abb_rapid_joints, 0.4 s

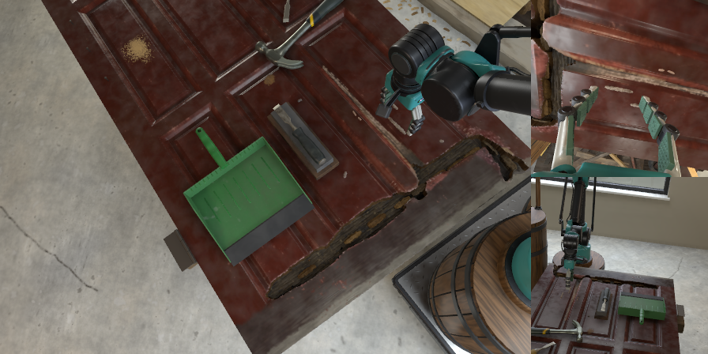R joints 86 9 131 0 90 94, 248 -505 863, 1 0 -100, 1 -100 0, 78. Camera 630 -207 1793, -4 -37 -93, -81 55 -19
MoveAbsJ [85.6,8.8,131.2,0.5,89.8,94.0], vmax, fine, tool0;
g_MoveTo 78.1;

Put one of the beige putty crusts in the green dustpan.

MoveAbsJ [85.1,9.6,132.6,0.1,89.9,94.4], vmax, fine, tool0;
